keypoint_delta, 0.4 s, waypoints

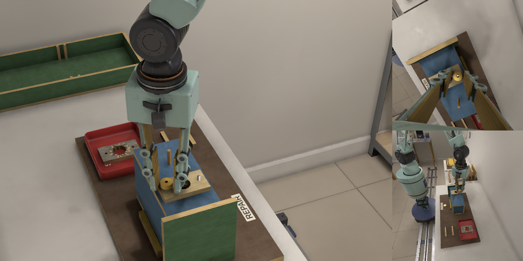R -61 887 969, 0 100 0, -98 0 20, 35. Camera 1094, 0 62 78, 100 0 0

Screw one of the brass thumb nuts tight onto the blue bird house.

R500501500495500536504500465
